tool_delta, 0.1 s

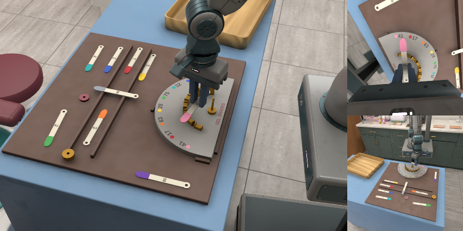R 70 674 713, 1 100 0, -85 0 53, 13. Camera 1657, 1 71 70, 100 -2 0

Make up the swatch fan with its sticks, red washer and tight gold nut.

R509487504501500501487
